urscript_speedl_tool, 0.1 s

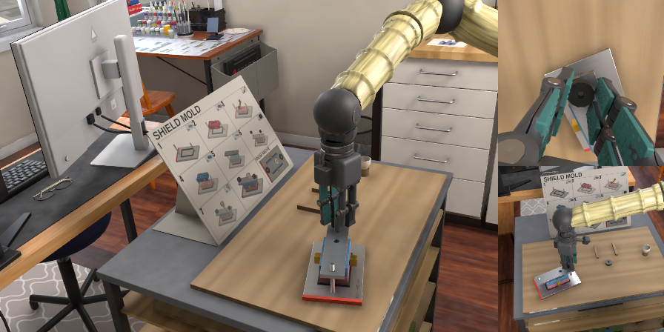R 132 592 897, 0 100 -1, 61 0 -79, 27. Camera 698, -4 46 89, 100 9 0

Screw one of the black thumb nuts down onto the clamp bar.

speedl(in_tool([0.000, 0.001, 0.000, 0.00, -0.01, 2.13]), a=5)
rq_move(254)
